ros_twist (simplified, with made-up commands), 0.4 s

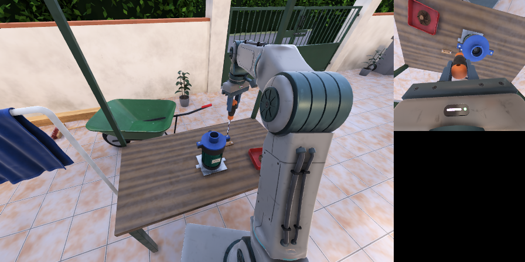R 573 65 396, 0 -2 -100, -66 75 -2, 31. Base. Head 7 42. Camera 6 160 750, 73 9 -67, 12 -99 0

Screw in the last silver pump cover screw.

twist: {linear: {x: -0.009, y: 0.003, z: 0.000}, angular: {x: -0.04, y: 0.00, z: 2.21}}
gripper: {position: 0.000}
cmd_vel: {linear: {x: 0.000, y: 0.000}, angular: {z: 0.000}}
head: {pan: 0.00, tilt: 0.00}
